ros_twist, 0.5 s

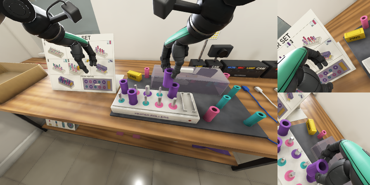R 520 -26 190, 0 -1 -100, 90 43 0, 29, tips 15 24 124, 24 67 125, 6 68 125, -10 43 56, -22 42 51. L 536 292 187, 1 0 -100, -100 -7 -1, 40, tips 15 -19 125, 23 -74 125, 6 -74 125, -10 -40 66, -21 -40 59. Base. Camera 230 18 358, 71 17 -69, 18 -98 -6

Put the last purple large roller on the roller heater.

right_twist: {linear: {x: 0.026, y: 0.135, z: -0.028}, angular: {x: 0.00, y: 0.00, z: 0.00}}
right_gripper: {position: 0.014}
right_thumb: {thumb_x: 0.000, thumb_y: 0.000, thumb_z: 0.000}
right_index: {index_x: 0.000, index_y: 0.000, index_z: 0.000}
right_middle: {middle_x: 0.000, middle_y: 0.000, middle_z: 0.000}
right_ring: {ring_x: 0.000, ring_y: 0.000, ring_z: 0.000}
right_little: {little_x: 0.000, little_y: 0.000, little_z: 0.000}
left_twist: {linear: {x: 0.000, y: 0.000, z: 0.000}, angular: {x: 0.00, y: 0.00, z: 0.00}}
left_gripper: {position: 0.040}
left_thumb: {thumb_x: 0.000, thumb_y: 0.000, thumb_z: 0.000}
left_index: {index_x: 0.000, index_y: 0.000, index_z: 0.000}
left_middle: {middle_x: 0.000, middle_y: 0.000, middle_z: 0.000}
left_ring: {ring_x: 0.000, ring_y: 0.000, ring_z: 0.000}
left_little: {little_x: 0.000, little_y: 0.000, little_z: 0.000}
cmd_vel: {linear: {x: 0.000, y: 0.000}, angular: {z: 0.000}}
